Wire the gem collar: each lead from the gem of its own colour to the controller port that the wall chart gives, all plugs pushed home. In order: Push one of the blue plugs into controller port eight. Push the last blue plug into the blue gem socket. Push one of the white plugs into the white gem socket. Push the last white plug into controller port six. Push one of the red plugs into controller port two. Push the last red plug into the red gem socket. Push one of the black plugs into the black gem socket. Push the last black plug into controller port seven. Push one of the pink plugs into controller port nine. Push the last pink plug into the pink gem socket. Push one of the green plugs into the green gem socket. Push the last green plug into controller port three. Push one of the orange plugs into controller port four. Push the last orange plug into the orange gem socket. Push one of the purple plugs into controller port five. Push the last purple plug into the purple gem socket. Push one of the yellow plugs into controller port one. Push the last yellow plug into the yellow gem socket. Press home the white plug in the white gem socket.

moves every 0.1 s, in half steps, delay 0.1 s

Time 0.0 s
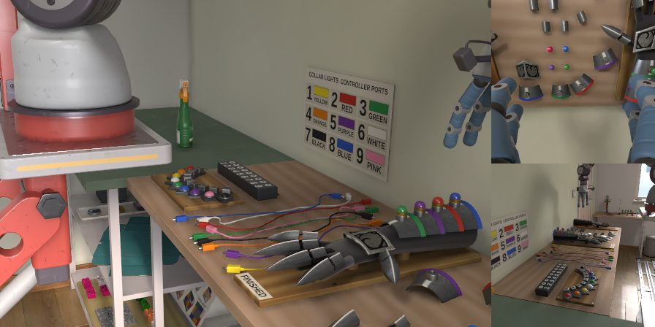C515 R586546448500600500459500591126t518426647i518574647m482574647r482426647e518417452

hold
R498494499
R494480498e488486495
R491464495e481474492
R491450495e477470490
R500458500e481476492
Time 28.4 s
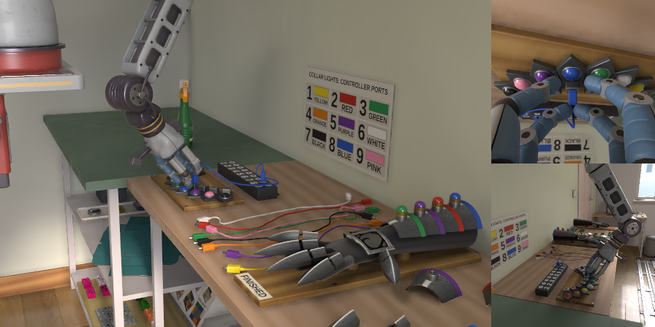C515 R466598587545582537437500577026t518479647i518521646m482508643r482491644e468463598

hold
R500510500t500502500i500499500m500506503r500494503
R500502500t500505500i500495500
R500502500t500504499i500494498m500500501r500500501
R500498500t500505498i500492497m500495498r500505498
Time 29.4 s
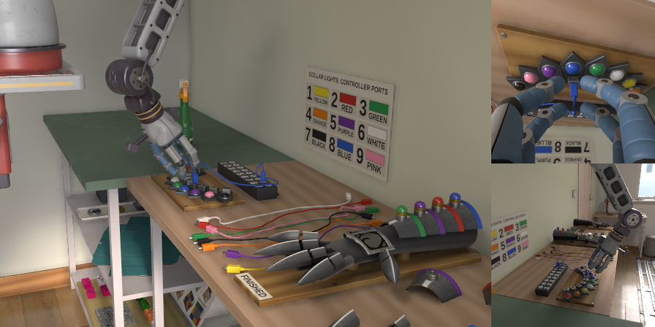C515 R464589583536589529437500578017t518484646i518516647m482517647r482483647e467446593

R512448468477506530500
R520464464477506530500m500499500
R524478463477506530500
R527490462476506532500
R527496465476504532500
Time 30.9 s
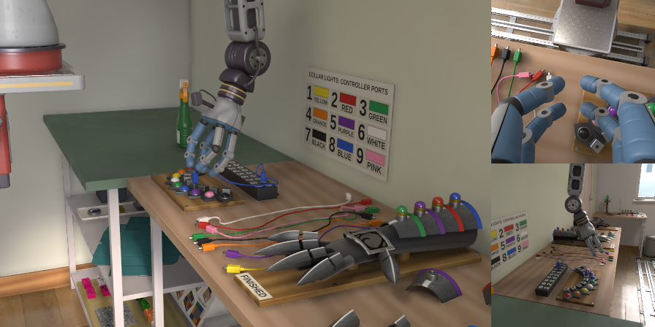C515 R478585558458585468439500580017t518484646i518516647m482516647r482483647e485439567

R520522477475496529500
R520524477475496529500
R520528477475496529500
R518532479475496529500
R514536480478498526500
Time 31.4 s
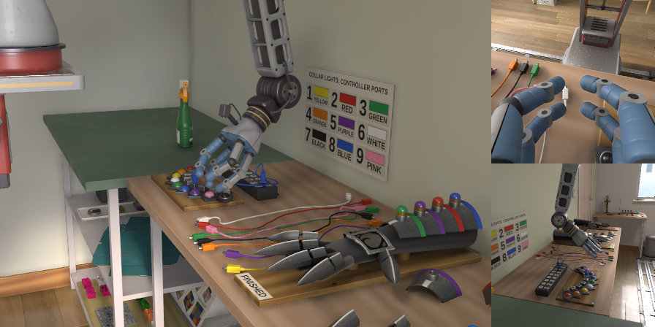C515 R483591552439562450436500577017t518484646i518516647m482516647r482483647e491463568

R507536482480498523500
R499530486487498515500
R495526490493500508500
R495514496497500503500
R498506499
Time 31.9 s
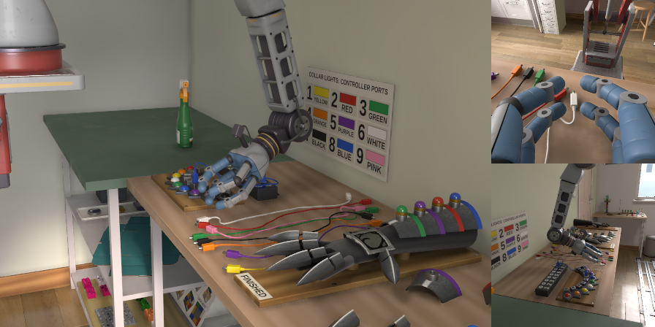C515 R483598548433548444436500577017t518484646i518516647m482516647r482483647e493479567

hold
hold
hold
R497508497t500501500i500498500m500498500r500503500
R493518496t500502500i500496499m500497499r500504499
R491528495t500506498i500490496m500490496r500511496
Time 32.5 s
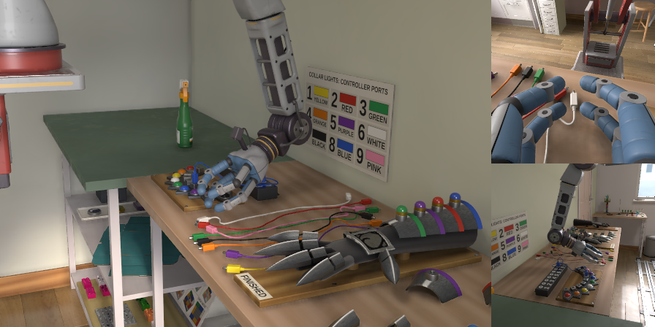C515 R482599548433548444436500577014t518485646i518515647m482515647r482485647e493481567

R492530493t500499500i500499500m500499500r500501500
R494524495t500500501i500502501
R495516496m500504502
R498508499
hold
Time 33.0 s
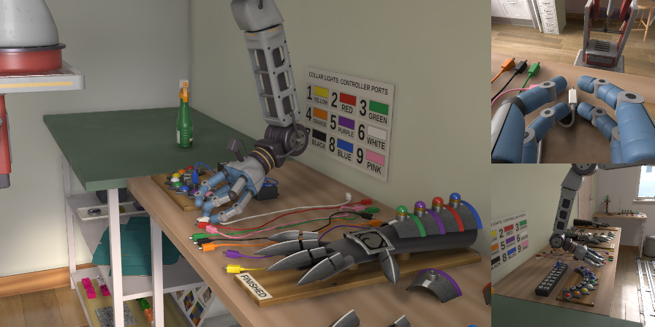C515 R480604547433548444436500577011t518486647i518513646m482513646r482487646e493485567

hold
Rt500493500i500508500m500484493r500516493
hold
Rm500487494r500512495
Rm499492496r500508496
Rm499492497
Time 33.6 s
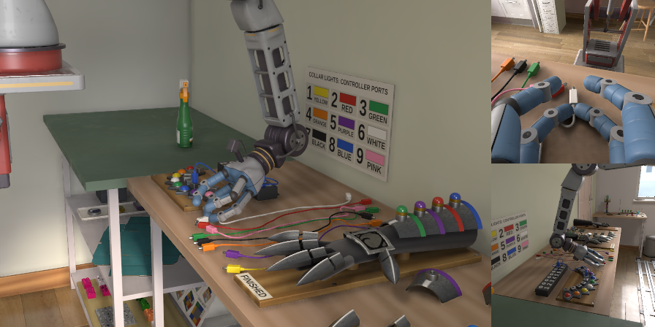C515 R480604547433548444436500577026t518479647i518521646m482509644r482493644e493485567

Rm498493497r499508497
Rm498494498r499507497
Rm498495498r499507497
Rm497495498r499506497
Rm497496499r499506498
Rm497497499r499505498
Rm497498499r499505498
R500500500m497498499r499504498
R499484502m497499500r499503499
R499464504503502497500m497498499r499504498
R494446510508510491500m496496499r499505498
R490442515513518482500m496496498r499505498
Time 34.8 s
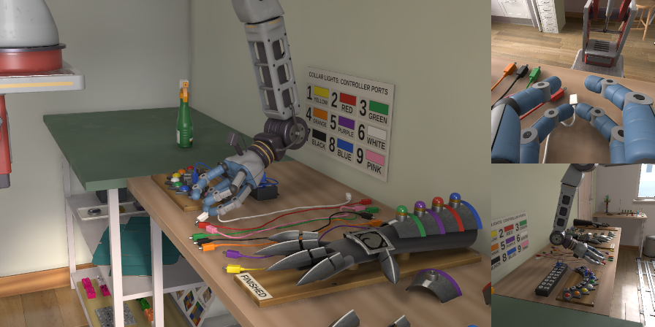C515 R480598548433552447438500578026t518479647i518521646m482510645r482493644e493476567

R486446522515522476500m496496498r499505498
R484454528514522475500m496496498
R481464531514522475500m496495498r500505498
R481470534515522473500m496495498
R480474536513520472500
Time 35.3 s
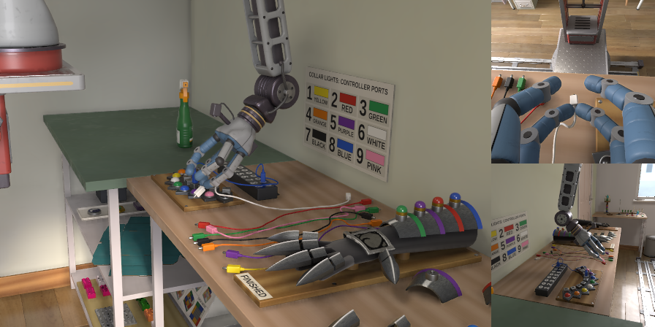C515 R476588556439572467455502589026t518479647i518521646m482510644r482494644e490451565

R479476537511520472500
R480480538511520472500
R480482538512520471500
R479484540510520469500
R478486541508518470500
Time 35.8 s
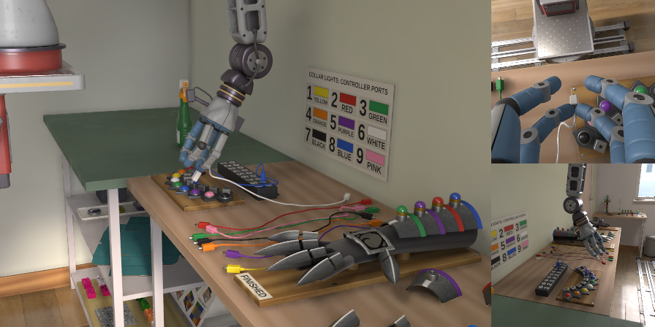C515 R471583566457589484472504596026t518479647i518521646m482510644r482494644e482434567

R478488541508516470500
R479488543509514468500
R478490544509512465500
R477492546507510464500
R477492546507508464500
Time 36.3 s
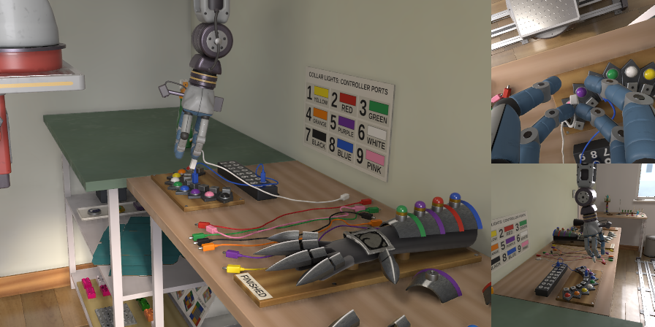C515 R466580578484599493485504599026t518479647i518521646m482510644r482494644e469424576

R477494546509506465500
R478496547509504465500
R478498550507500464500
R477500551507498464500
R476504550509496465500
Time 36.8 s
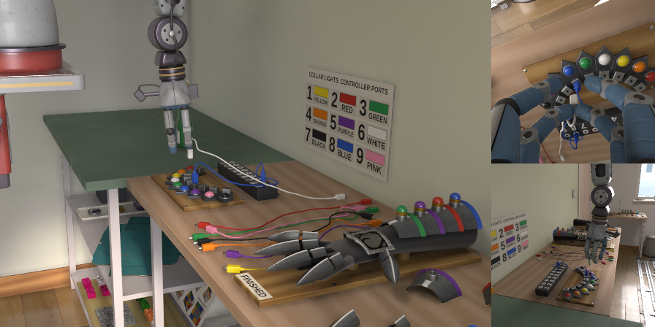C515 R461580590517599500488502599026t518479647i518521646m482510644r482494644e452423592

R477514551509496465500
R478526550509494465500
R486542541507496467500
R494552529505498473500
R501546517504500483500
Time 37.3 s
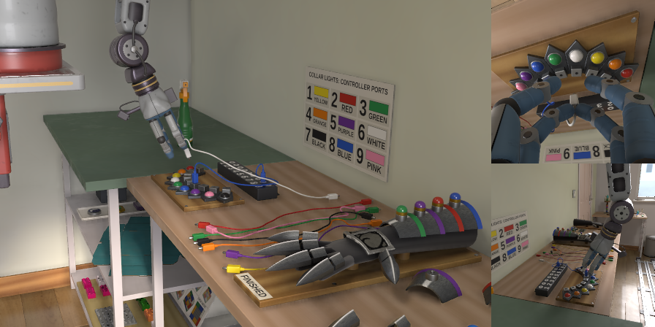C515 R458587602545589506485500599026t518479647i518521646m482510644r482494644e435437609

R505534507502500491500
R506518502
R502506501
hold
hold
hold
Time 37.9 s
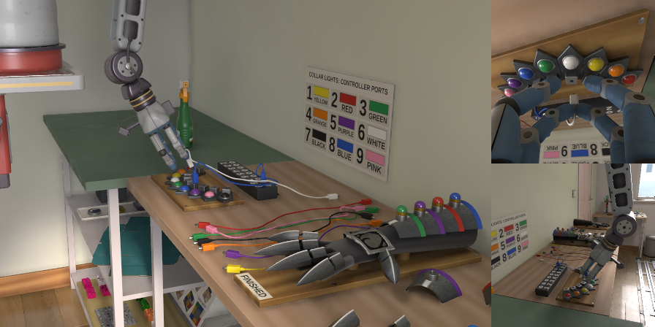C515 R459592603548587507485500599026t518479647i518521646m482510644r482494644e434443612

R501496498498500514500
R504494498497500529500
R507492498496500536500
R504492498494500537500
R507492498496500539500
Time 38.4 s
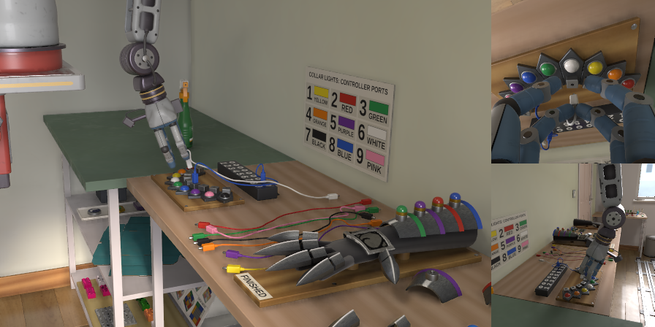C515 R459591602527596505485499599026t518479647i518521646m482510644r482494644e445436604

R508494497497500534500
R505496497497500521500
hold
R500500500
hold
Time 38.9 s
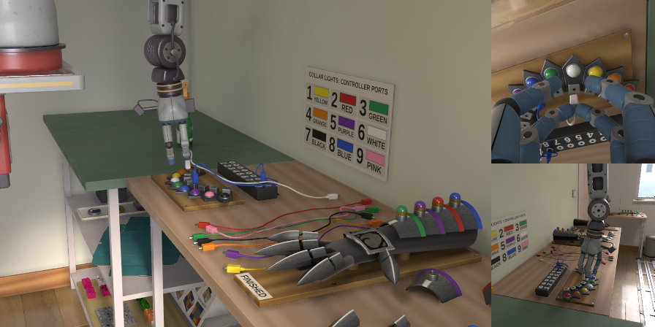C515 R460590602511599503486498599026t518479647i518521646m482510644r482494644e452433598

hold
hold
R500504500502500504500
R499510502503500505500
R500512500502500504500
R500510500
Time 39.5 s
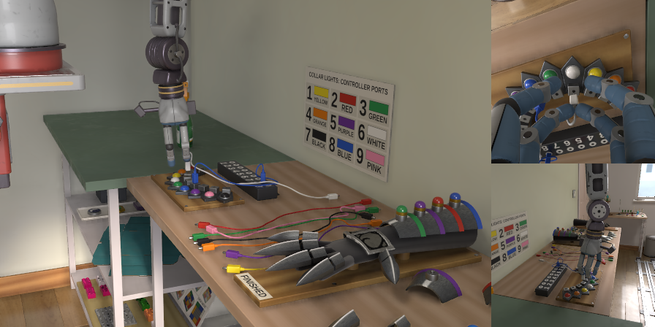C515 R459592602508600505486497599026t518479647i518521646m482510644r482494644e454434598

R501508498
R500508500
R500510500
R500512500
R500516500
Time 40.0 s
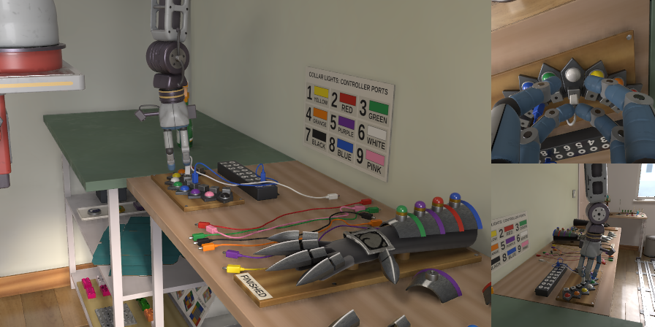C515 R460594602508600505486497599026t518479647i518521646m482510644r482494644e454436599

R500518500
R501518498
R501520498
R501520498
hold
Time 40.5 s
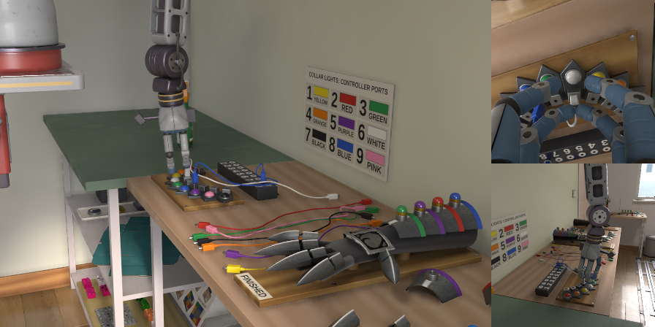C515 R459596602509599505485496599026t518479647i518521646m482511643r482495642e454438599

hold
R501510498t500504500i500497500m500507504r500491505
R500504500i500495500
R500502500t500501499i500499500m500505502r500492504
R502498501t500501500i500497500m500501501r500487505
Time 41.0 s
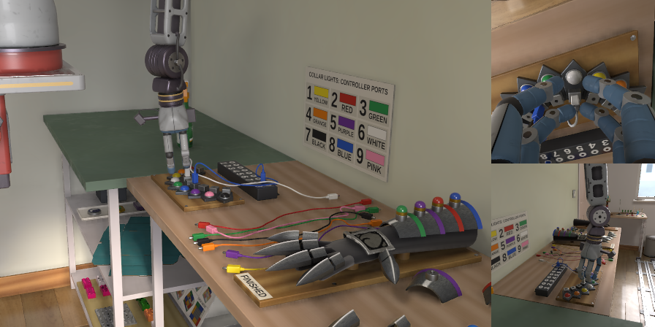C515 R459595602509600505486496599020t518483647i518518646m482517646r482494643e454438599

R501482498502502501500t500501500r500486505
R503458497506508500500i500498500r500490503
R511432496512524495500r500498500
R527422497519542490500
R542436494522554490500r500502500
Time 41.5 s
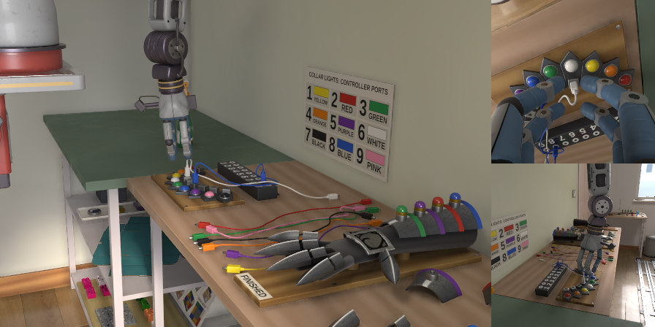C515 R462583601513598511502488599017t518483647i518516646m482517647r482482647e453426593

R555456491525558492500r500501500
R563474491526558494500
R564484489525558495500
R565494492525558495500
R565498492527558497500
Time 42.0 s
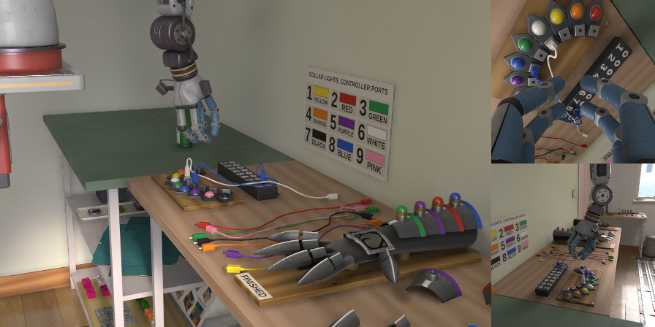C515 R478576599528593522550466580017t518483647i518516646m482517647r482483647e460422585

R565502492529556496500
R564502489531556498500
R562504490533554499500
R562506490533554499500
R563506488535554499500
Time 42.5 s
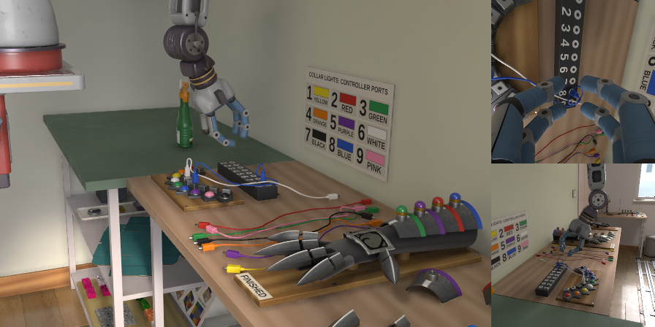C515 R496577597543585529579449534017t518483647i518516646m482517647r482483647e470428579

R563506488537552500500
R563508485538550501500
R563510485540550500500
R562512482541548501500
R561514484543548500500
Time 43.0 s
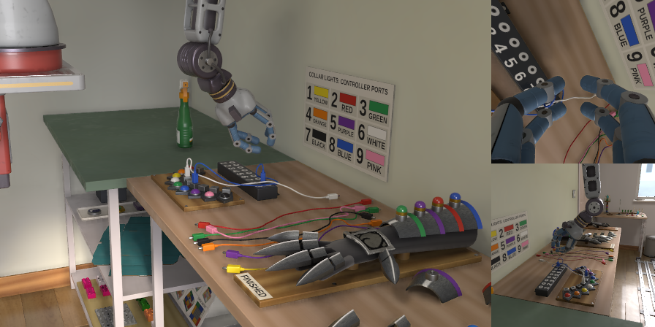C515 R512579593557574534582447477017t518483647i518516646m482517647r482483647e479437574

R562514482544546501500
R564516481545544499500
R565522477547542501500
R564528478548540499500
R565534477551540499500
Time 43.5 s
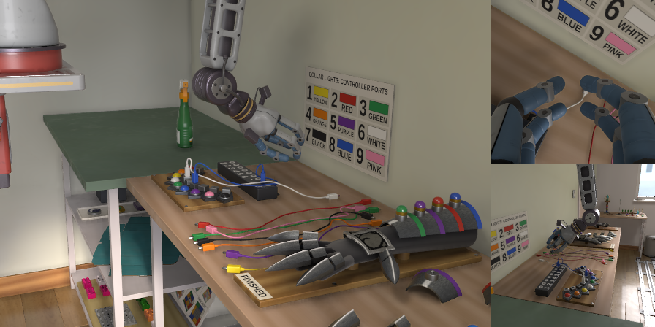C515 R530583588572559536563468429017t518483647i518516646m482517647r482483647e489451567

R565542477551538499500
R557552480547530498500
R549558486539524497500
R532550493528516498500
R520534498515508497500
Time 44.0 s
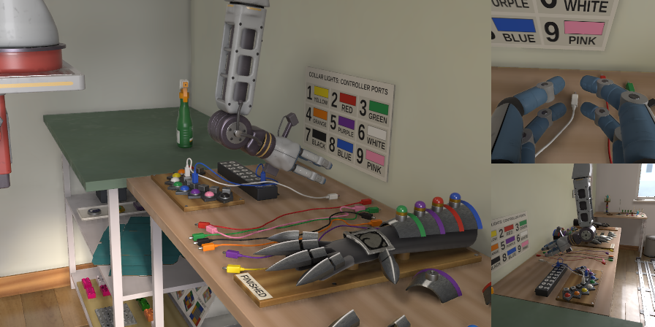C515 R544596583582544536541498409017t518483647i518516646m482517647r482483647e495473562

R509518502
hold
hold
hold
R503510503500502500500m500499500r500501500
R508520507500506500500t500504498i500494498m500493497r500507497
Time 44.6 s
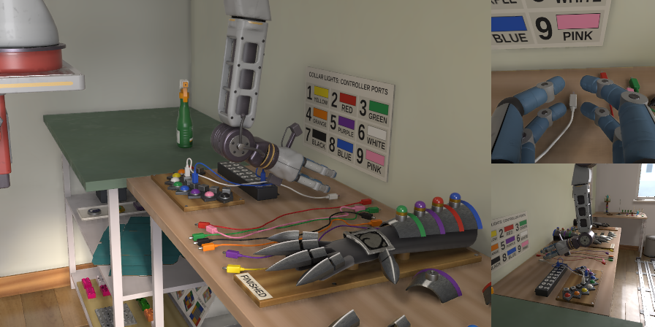C515 R545599584583542536540500408017t518483647i518516646m482516647r482483647e495477562

R508528509500508500500t500501500i500499500m500498500r500502500
R509528508500508500500t500502499i500498499m500497499r500503499
R506524505t500506498i500492497m500491497r500509497
R505516504t500500501i500501501m500501501r500499501
R502508501t500500501i500499500m500499500r500501500
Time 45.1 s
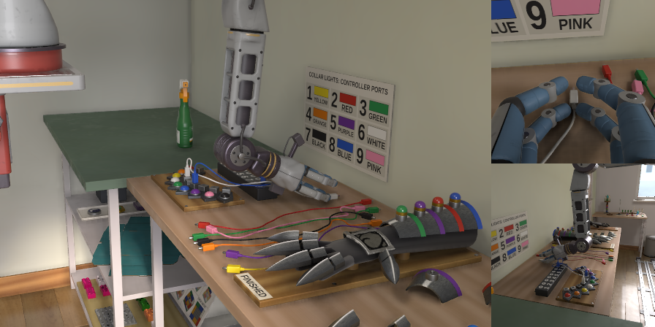C515 R547605585585542532535500406005t518489645i518510644m482509644r482491644e494483565

Rt500497501i500504502m500506502r500494502
Rm500507502r500494502
Rm500508503r500493503
Rm500508503r500493503
Rt500493500i500508500m500488495r500512495
Rm500484492r500516492
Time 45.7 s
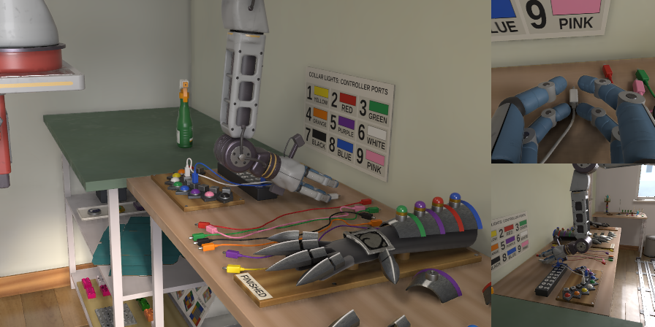C515 R547605585585542532535500406013t518485646i518514646m482512646r482488646e494483565

Rr500515493
Rm500491496r500509496
Rm500493497r499508497
Rm499493497r499507497
Rm499494498r499506498
Rm499495498r499505498
Rm499495498r498504498
Rm499496499r498503499
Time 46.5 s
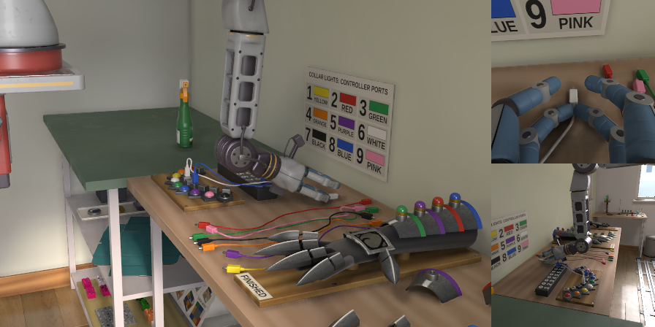C515 R547605585585542532535500406027t518479646i518521646m482507644r482492644e494483565

Rm499497499r498502499
Rm499498499r498501499
Rm498499500r498501500
R498500499m498499500r498500500
R497484500m498500500r498500500
R496462502499500504500m498499499r498500500
R489430507498500511500m500486492r500514493
R481408507494500519500m500486493
R470398511494500526500
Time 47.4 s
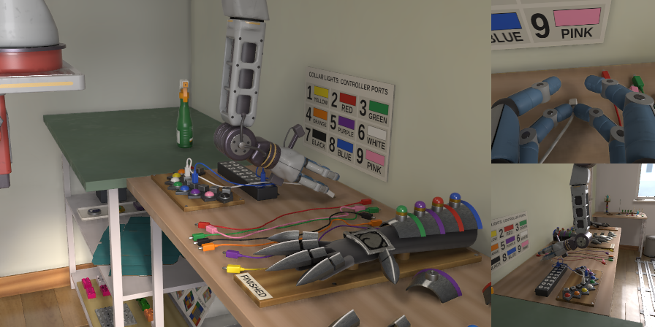C515 R545595586582547532535501406027t518479646i518521646m482506643r482493643e493466566

R461398512494500529500m500487493r500513493
R454400511492500530500
R451402511494500532500r500514493
R448402511494500532500m500486493
R444404513493500533500
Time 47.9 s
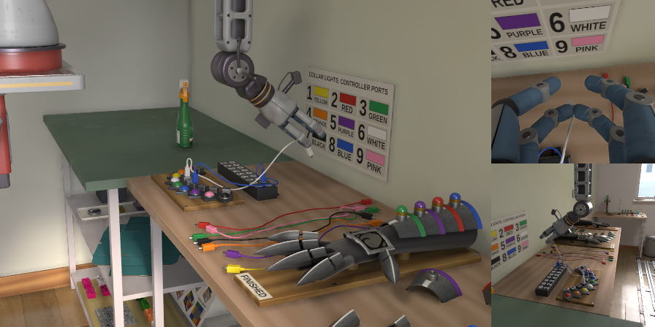C515 R534569589567568528534505406027t518479646i518521646m482506643r482493643e480428565

R441406513493502533500
R440408512494502534500
R437410515494500534500
R433416517494500534500
R426428521491498535500
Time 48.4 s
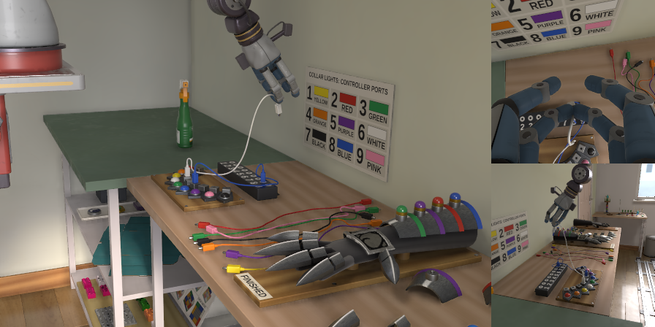C515 R518546592544586524531510406027t518479646i518521646m482506643r482493643e459401558

R423446526490496536500
R428480528487496536500
R441514529486496535500
R459548523483498535500
R474566518483500535500
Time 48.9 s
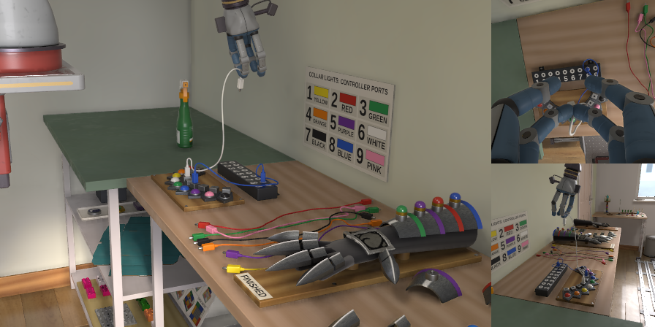C515 R499540599515598515531510405027t518479646i518521646m482506643r482493643e453398561

R490576512484502534500
R498580509484504534500
R506588505484508534500
R515592507483508533500
R529594509485510530500
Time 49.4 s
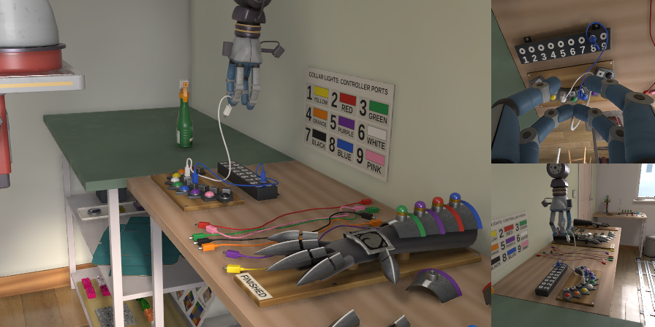C515 R497561601484599501524504403027t518479646i518521646m482506643r482493643e470420572

R545592515489510528500
R566578522495510522500
R576562528497510516500
R552560529497506513500
R519564524497502510500
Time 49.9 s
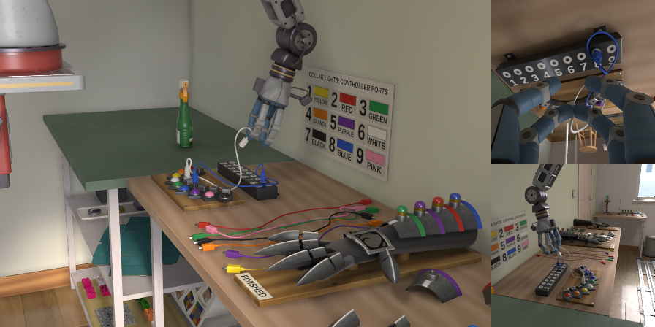C515 R509580605465593496516501401027t518479646i518521646m482506643r482493643e483446575

R497554513496498507500
R495536503499498504500
R496518502
hold
R500500500
